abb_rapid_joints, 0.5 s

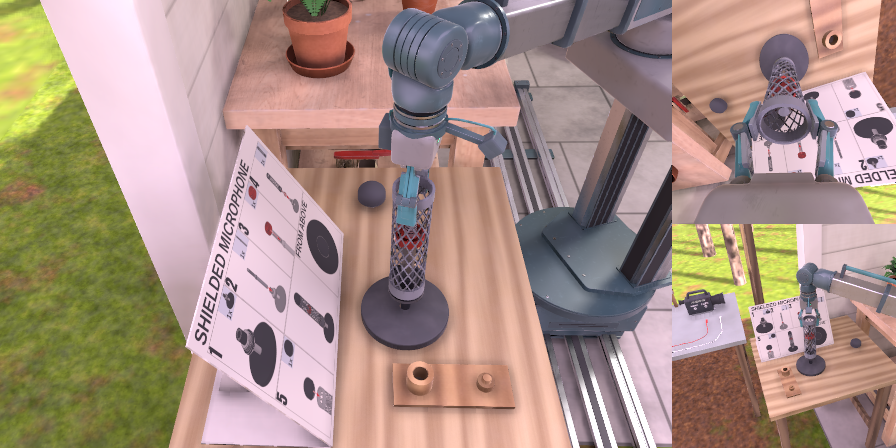R joints -27 101 158 162 0 -101 64, 732 346 265, 0 0 -100, 60 80 0, 55. Torso joints 588. Camera 974 859 794, -17 -68 -71, -96 29 -4
MoveAbsJ [-26.9,101.4,158.2,162.1,-0.1,-101.4,63.8], vmax, fine, tool0;
g_MoveTo 55.3;
Set_torso [588.4];

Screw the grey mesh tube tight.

MoveAbsJ [-26.9,101.3,158.4,162.1,0.0,-101.4,133.5], vmax, fine, tool0;
g_MoveTo 45.6;
